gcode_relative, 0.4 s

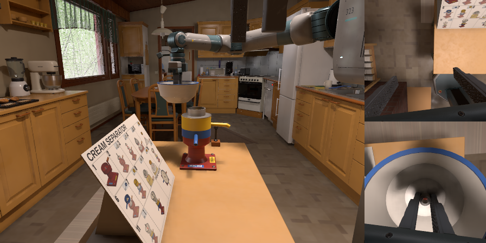R 630 -452 291, 1 -1 -100, -36 -93 0, 24. L 554 319 494, 0 0 -100, 0 -100 0, 128. Base. Camera 674 667 449, -6 -97 -24, -100 6 -1

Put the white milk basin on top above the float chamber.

T1 G91 G1 X-54.0 Y61.9 Z13.1 A-0.1 B-0.1 C14.1 S13.0
